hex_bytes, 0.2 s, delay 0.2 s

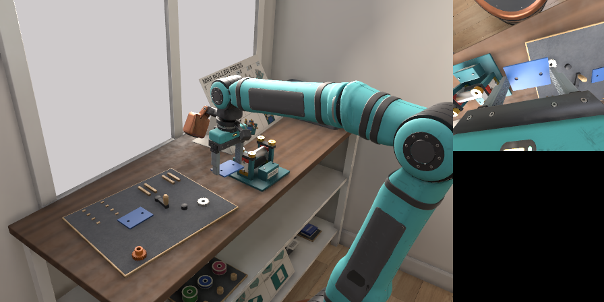R 12 610 1048, -1 100 -1, -70 -1 -71, 83. Camera 740, 1 47 88, 100 -2 0

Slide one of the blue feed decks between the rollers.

8465C17D57F77F97CE566
